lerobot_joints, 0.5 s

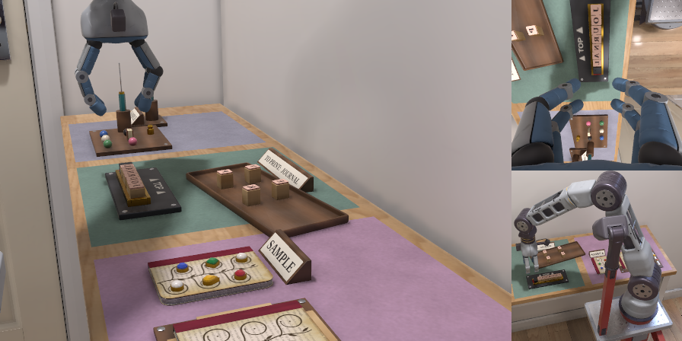R joints -58 21 109 0 51 -122, 577 425 122, 0 -1 -100, -100 0 0, 46, tips 18 -31 147, 18 31 146, -18 30 146, -18 -30 147. Torso joints 321. Camera 488 -463 288, 31 90 -30, 95 -33 -1
{"j1.pos": -57.9, "j2.pos": 21.1, "j3.pos": 108.7, "j4.pos": -0.4, "j5.pos": 50.7, "j6.pos": -121.8, "grip.pos": 36, "thumb_x.pos": 18.5, "thumb_y.pos": -30.7, "thumb_z.pos": 146.7, "index_x.pos": 18.4, "index_y.pos": 30.9, "index_z.pos": 146.2, "middle_x.pos": -18.4, "middle_y.pos": 30.1, "middle_z.pos": 146.4, "ring_x.pos": -18.4, "ring_y.pos": -30.0, "ring_z.pos": 146.8, "t1.pos": 321.5}

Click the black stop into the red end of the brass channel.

{"j1.pos": -57.9, "j2.pos": 19.2, "j3.pos": 106.7, "j4.pos": -0.4, "j5.pos": 54.8, "j6.pos": -121.9, "grip.pos": 36, "thumb_x.pos": 18.5, "thumb_y.pos": -30.9, "thumb_z.pos": 146.8, "index_x.pos": 18.4, "index_y.pos": 31.2, "index_z.pos": 146.2, "middle_x.pos": -18.4, "middle_y.pos": 30.5, "middle_z.pos": 146.4, "ring_x.pos": -18.4, "ring_y.pos": -29.7, "ring_z.pos": 146.8, "t1.pos": 321.4}
